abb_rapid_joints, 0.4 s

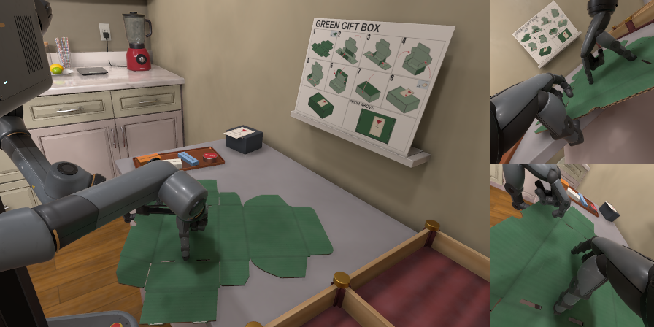R joints 13 38 -45 106 58 -55 -39, 439 -69 14, 1 1 -100, 18 98 1, 72, tips 16 -14 121, 29 106 124, 6 44 75, -13 40 67. L joints -32 13 -52 97 -92 -53 101, 327 34 26, 46 9 -88, -87 -16 -47, 29, tips 16 -14 108, 27 -77 109, 6 -44 75, -13 -40 67. Torso joints 760. Base. Camera 455 -684 529, 17 88 -45, 99 -16 4
T_ROB_R: MoveAbsJ [13.3,38.4,-45.3,105.9,58.2,-55.0,-38.6], vmax, fine, tool0;
T_ROB_R: g_MoveTo 72.1;
T_ROB_R: Set_thumb [16.4,-14.0,121.5];
T_ROB_R: Set_index [29.0,105.7,123.6];
T_ROB_R: Set_middle [5.6,43.5,75.2];
T_ROB_R: Set_ring [-13.1,40.4,66.7];
T_ROB_L: MoveAbsJ [-32.5,12.9,-51.8,97.4,-91.5,-53.0,100.8], vmax, fine, tool0;
T_ROB_L: g_MoveTo 29.1;
T_ROB_L: Set_thumb [16.5,-14.5,108.2];
T_ROB_L: Set_index [26.7,-76.7,109.0];
T_ROB_L: Set_middle [5.6,-43.5,75.2];
T_ROB_L: Set_ring [-13.1,-40.3,66.7];
Set_torso [759.9];
Set_base [0.0,0.0,0.0];

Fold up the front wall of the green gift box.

T_ROB_R: MoveAbsJ [13.1,38.2,-45.6,105.0,58.8,-54.6,-39.5], vmax, fine, tool0;
T_ROB_R: g_MoveTo 59.1;
T_ROB_R: Set_thumb [17.3,-12.2,122.3];
T_ROB_R: Set_index [29.0,104.7,124.2];
T_ROB_R: Set_middle [5.6,43.5,75.5];
T_ROB_R: Set_ring [-13.1,40.4,67.0];
T_ROB_L: MoveAbsJ [-24.7,11.6,-54.7,99.9,-82.9,-61.7,93.7], vmax, fine, tool0;
T_ROB_L: g_MoveTo 27.1;
T_ROB_L: Set_thumb [18.3,-17.5,107.5];
T_ROB_L: Set_index [26.5,-76.7,109.0];
T_ROB_L: Set_middle [5.6,-44.0,75.0];
T_ROB_L: Set_ring [-13.1,-40.3,67.0];
